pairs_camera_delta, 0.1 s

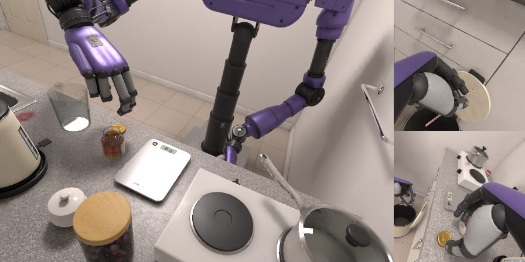R -280 -104 778, -8 77 64, 74 48 -48, 75, tips 26 31 218, 41 132 219, 11 132 219, -17 71 116, -37 68 104. L 24 259 1124, -84 53 6, -35 -63 69, 2, tips 26 -67 217, 41 -97 219, 11 -94 219, -17 -74 100, -38 -72 91. Camera 1489, 14 -76 -63

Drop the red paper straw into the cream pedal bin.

R: position x=-1 y=+20 z=+5 rotation rx=+0.2 ry=-3.8 rz=+0.7 grip=-1 thumb thumb_x=+0 thumb_y=+1 thumb_z=+0 index index_x=+0 index_y=+0 index_z=+0 ring ring_x=+0 ring_y=+0 ring_z=+0 little little_x=+0 little_y=+0 little_z=-1 | L: position x=+1 y=+5 z=+5 rotation rx=+0.6 ry=+0.4 rz=-1.4 grip=-2 thumb thumb_x=+0 thumb_y=-5 thumb_z=-1 index index_x=+0 index_y=+2 index_z=+0 middle middle_x=-1 middle_y=+3 middle_z=-1 ring ring_x=+0 ring_y=+0 ring_z=-1 little little_x=+1 little_y=+0 little_z=+1
